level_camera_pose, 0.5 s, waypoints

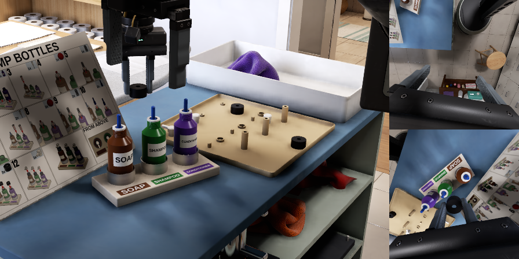R -105 440 1206, 0 100 0, -98 0 -21, 35. L -57 245 751, 0 100 0, 71 0 -71, 110. Base. Camera 650, 1 40 91, 100 -3 0
R474610552500600500402500479035 L486561438500600500571500429110 B500500500

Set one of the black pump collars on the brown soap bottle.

R466616538500600500407500462000
